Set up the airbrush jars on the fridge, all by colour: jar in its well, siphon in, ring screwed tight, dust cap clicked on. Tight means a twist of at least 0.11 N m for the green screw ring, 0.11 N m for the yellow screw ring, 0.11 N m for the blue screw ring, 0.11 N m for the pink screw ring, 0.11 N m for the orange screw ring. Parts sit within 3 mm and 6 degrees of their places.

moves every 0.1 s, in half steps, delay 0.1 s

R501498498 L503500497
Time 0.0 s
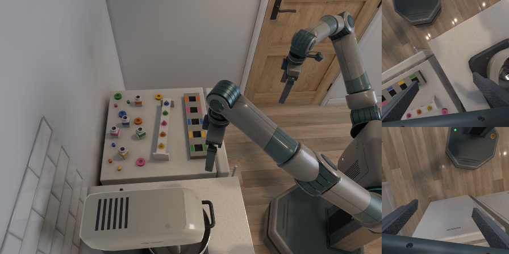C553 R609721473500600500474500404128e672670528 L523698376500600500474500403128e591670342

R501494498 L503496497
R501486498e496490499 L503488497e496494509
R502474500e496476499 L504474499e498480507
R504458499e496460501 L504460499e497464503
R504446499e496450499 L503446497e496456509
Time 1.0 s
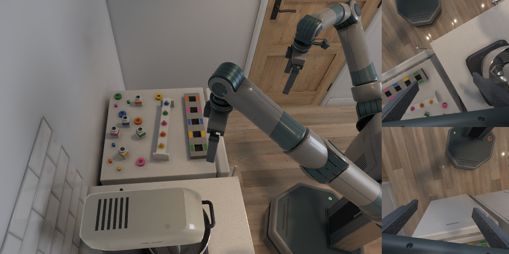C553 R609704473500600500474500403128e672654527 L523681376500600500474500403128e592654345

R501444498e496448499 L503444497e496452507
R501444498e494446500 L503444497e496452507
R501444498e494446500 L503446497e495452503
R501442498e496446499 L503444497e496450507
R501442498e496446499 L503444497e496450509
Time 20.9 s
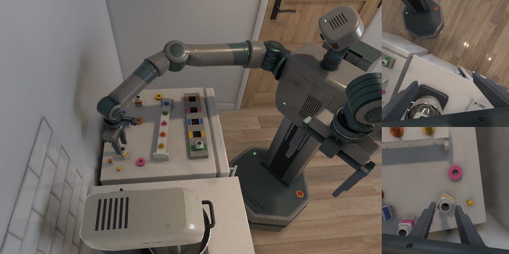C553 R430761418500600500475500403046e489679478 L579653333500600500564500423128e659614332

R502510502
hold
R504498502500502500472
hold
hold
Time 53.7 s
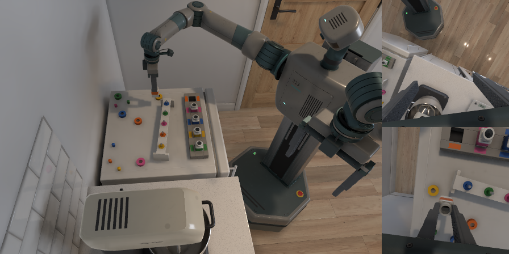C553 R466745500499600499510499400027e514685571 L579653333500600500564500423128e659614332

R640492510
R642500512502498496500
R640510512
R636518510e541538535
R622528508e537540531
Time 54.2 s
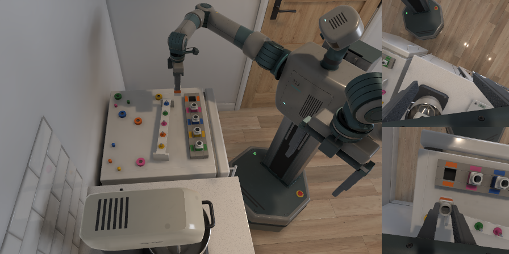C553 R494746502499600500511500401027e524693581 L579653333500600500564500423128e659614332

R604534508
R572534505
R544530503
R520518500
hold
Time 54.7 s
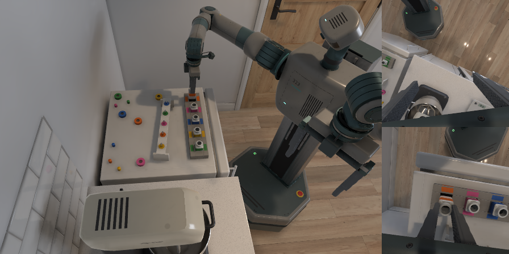C553 R509752503500600500511500401027e529698584 L579653333500600500564500423128e659614332

hold
R504498500
hold
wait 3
R502500500
hold
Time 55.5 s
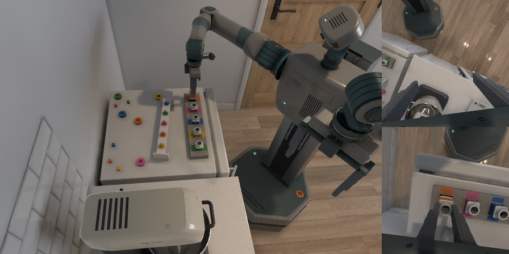C553 R509753503500600500511500401027e529698585 L579653333500600500564500423128e659614332

hold
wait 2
R502500500500498502500
R502504500
R502508500
R502510500
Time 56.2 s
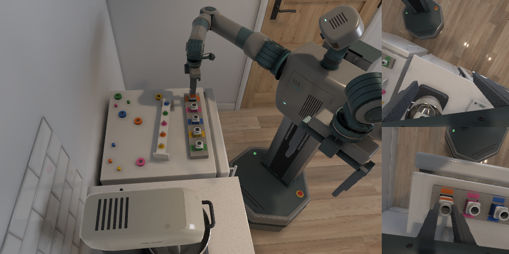C553 R509754503500600500512500401027e530698585 L579653333500600500564500423128e659614332

R502510500
R504512500
R504512500
R504512500
R502512500
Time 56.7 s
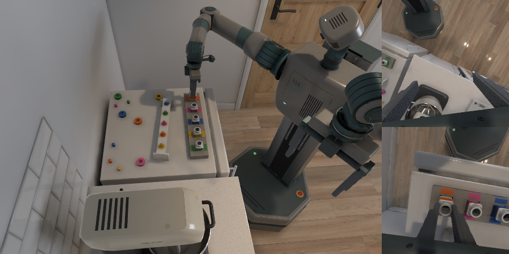C553 R509757503500600500512500401027e530699585 L579653333500600500564500423128e659614332

R502512500
R502512500
R502512500
R502512500
hold
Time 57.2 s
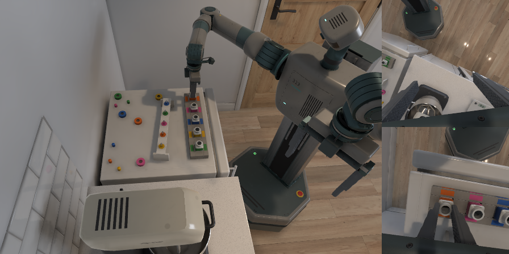C553 R509760503500600500512500401027e530699585 L579653333500600500564500423128e659614332

hold
hold
R504500500500500500514
hold
hold
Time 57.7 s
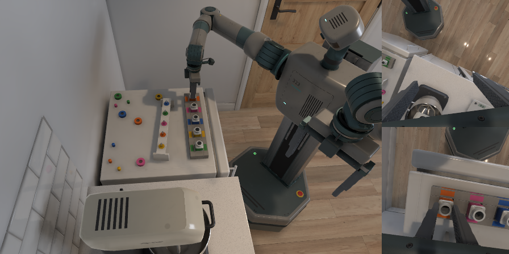C553 R509761503500600500512500401041e531699585 L579653333500600500564500423128e659614332

hold
R502492500
R502478500
R496464496
R482456490
R460454477
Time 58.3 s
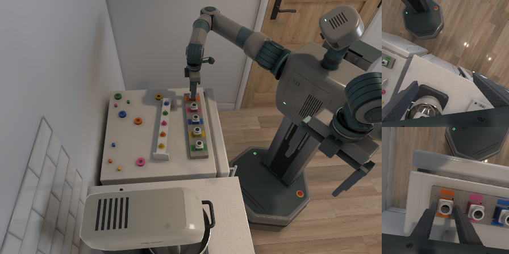C553 R508756503500600500512500401041e529698585 L579653333500600500564500423128e659614332

R431456463
R405462450
R389468442
R387476442500500500491
R397486446e441446433
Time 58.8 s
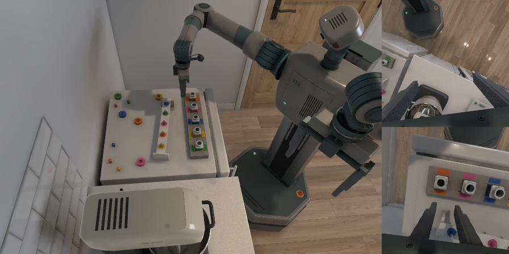C553 R491750494501600500512500401037e516687573 L578653333500600500564500423128e659614332

R415496457e453458443
R442504471e469472459
R466508483e482482476
hold
hold
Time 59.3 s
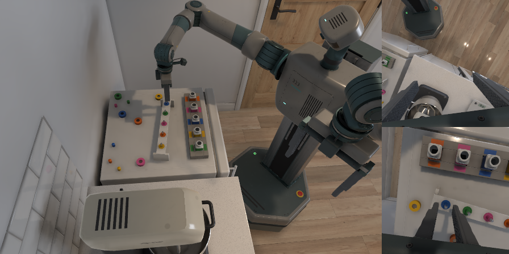C553 R476750487501600500512500401032e510681565 L579653333500600500564500423128e659614332

hold
hold
R502508498
R502518498
R504534500
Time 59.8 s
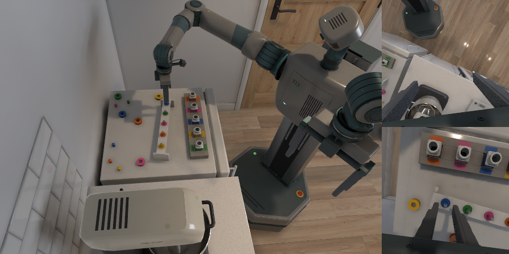C553 R475751487500600500512500401032e509681565 L579653333500600500564500423128e659614332

R504544500
R504540500
R504530500
R502514500
hold
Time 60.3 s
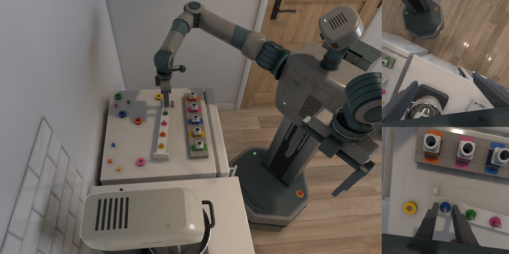C553 R476759487500600500512500401032e509682565 L578653333500600500564500423128e659614332

R502500500
R502498500500500502475
hold
hold
hold
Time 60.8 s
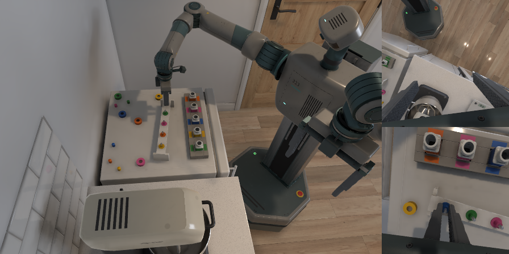C553 R475759487500600500512500401014e509683565 L579653333500600500564500423128e659614332

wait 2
R504484500
R504468500
R504442500
R504424498
R508420496
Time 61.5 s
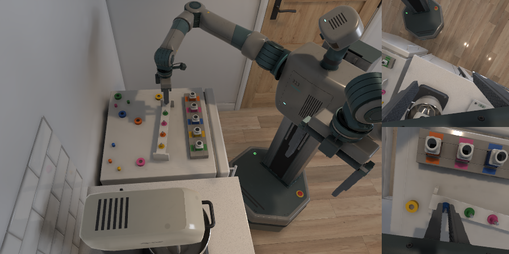C553 R475752487499600500512500401014e510682565 L578653333500600500564500423128e659614332

R518432490
R544448475
R573460457500500498500e488470480
R595470444500502498500
R609478436
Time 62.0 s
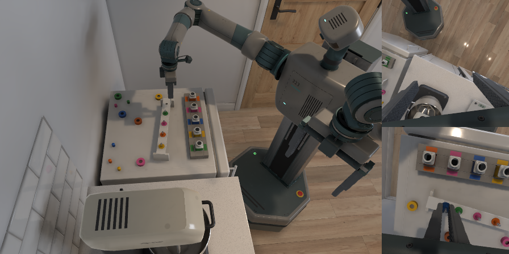C553 R487740479499600500511500401014e508677563 L578653333500600500564500423128e659614332

R613488434
R613496436500502498500
R603502442e473460446
R591508450
R567514463498502498500
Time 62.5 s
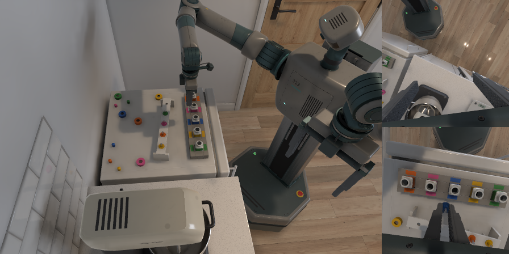C553 R507740468499600500510501401014e503669552 L579653333500600500564500423128e659614332

R542516477
R522512488
hold
hold
hold
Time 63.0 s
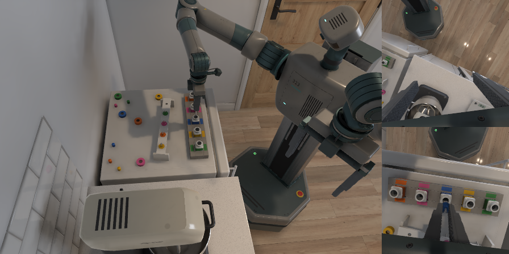C553 R512742464500600500509500400014e501668548 L579653333500600500564500423128e659614332

hold
R502512500
R502528500
R502552500
R502566498
R502562498
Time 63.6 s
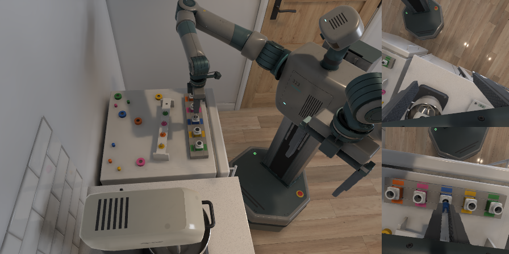C553 R512751464500600500509500400014e500671547 L579653333500600500564500423128e659614332

R502548500
R502530500
R504516500
R504506500
hold
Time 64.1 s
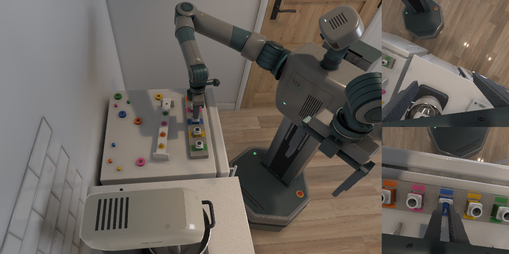C553 R512757464500600500509500400014e499674547 L579653333500600500564500423128e659614332

hold
R502500500500500500514
hold
hold
hold
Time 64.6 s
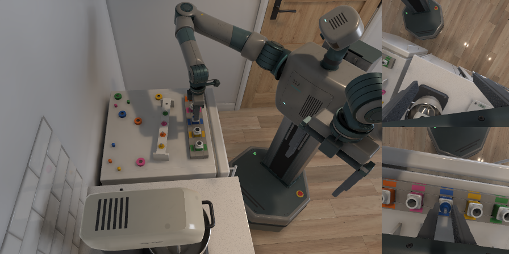C553 R512757464500600500509500400028e499674547 L579653333500600500564500423128e659614332

R502494500
R502484500e500490496
R502472500e502484500
R500458500e504480500
R494450498e506476504
R470452491e502484494
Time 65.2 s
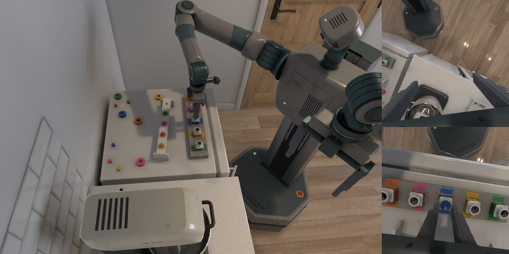C553 R512752464500600499509499400028e500671547 L579653333500600500564500423128e659614332

R440462485e498486490
R410474476e492490480
R390486472500500500504e489490470
R383494468
R383500468
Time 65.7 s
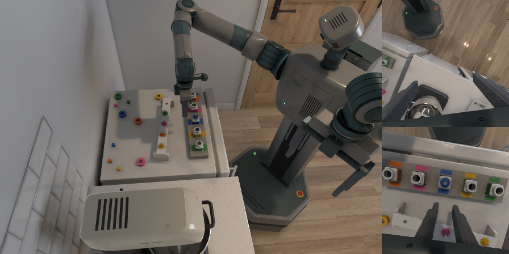C553 R493746459501600500509500400032e498669544 L579653333500600500564500423128e659614332

R392506472
R408512476
R434516483
R460516489
R482512494
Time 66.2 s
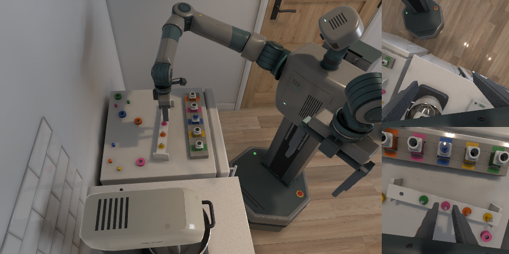C553 R475749454501600500509500400032e495670537 L578653333500600500564500423128e659614332

hold
R500500500
hold
hold
R504506500
R504518500e496500490
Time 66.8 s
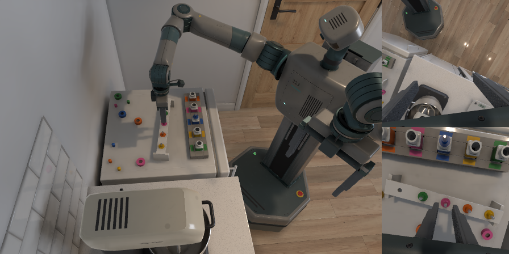C553 R474751454500600500509499400032e495670536 L579653333500600500564500423128e659614332

R504534500
R504544500
R504542500
R502530500
R502514500
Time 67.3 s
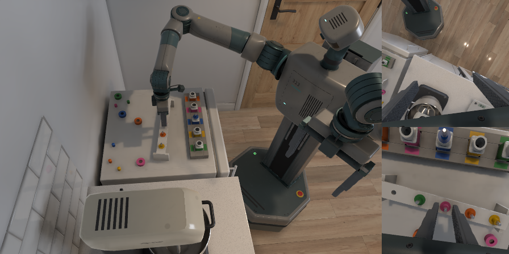C553 R474758454500600500510500400032e494672535 L578653333500600500564500423128e659614332

R502504500
hold
R502498500500500502475
R502498500
hold
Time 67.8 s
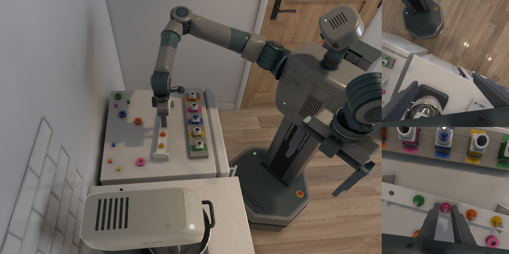C553 R474759454500600500509500400014e494673535 L579653333500600500564500423128e659614332

hold
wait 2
R502484500
R502466500
R502438500
R504420502
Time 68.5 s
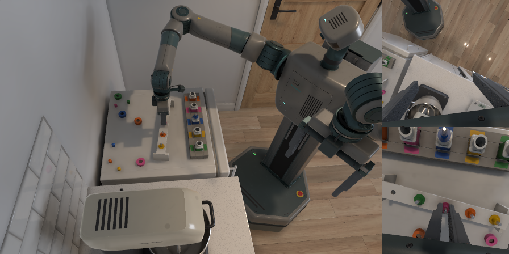C553 R474755454499600499510499400014e495671536 L578653333500600500564500423128e659614332

R512420508e510470508
R524432516e512476516
R549448537e519486538
R573460559e527502562
R595472576e535516579
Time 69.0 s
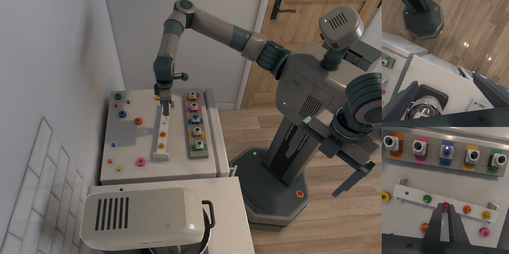C553 R483741461499600499509499400014e498668543 L578653333500600500564500423128e659614332

R605480586e541526587
R609490588e544534589
R607496586
R599504578
R585510567
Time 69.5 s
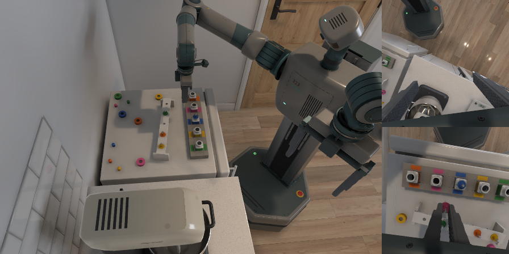C553 R504739478499600499510499400014e508675562 L579653333500600500564500423128e659614332

R561516549
R539518531
R522512514
R510506506
hold
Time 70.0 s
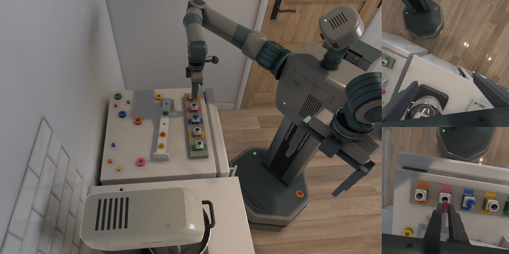C553 R510742484500600500509500400014e512681569 L578653333500600500564500423128e659614332

hold
hold
R504512500
R504528500
R502552500
R502566502
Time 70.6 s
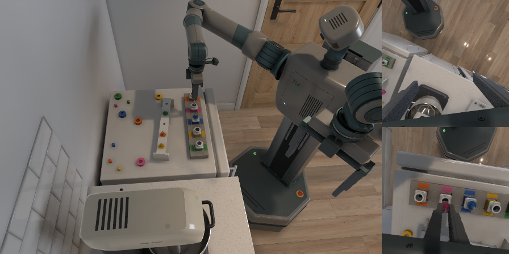C553 R511747484500600500509500400014e512682569 L579653333500600500564500423128e659614332

R502562502
R502546500
R504528500
R502516500
hold
